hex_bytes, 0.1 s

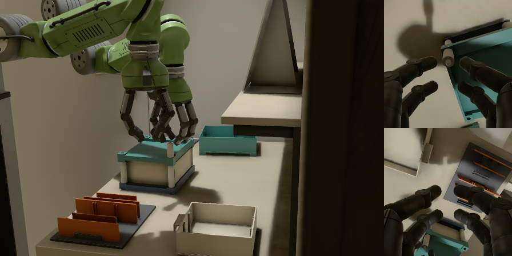R -96 235 886, 0 100 0, -98 0 -18, 14, tips 18 -15 147, 18 15 147, -18 15 146, -18 -15 147. L -51 301 1088, 0 100 0, -82 0 58, 27, tips 19 21 147, 18 -21 146, -18 -21 147, -18 21 146. Base. Camera 447, -1 25 97, 100 2 0

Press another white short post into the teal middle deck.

800800800800800800E1480080080080080080080080080080080080078784A7B2800800800C9E800800800800800800800800800800800800800800800
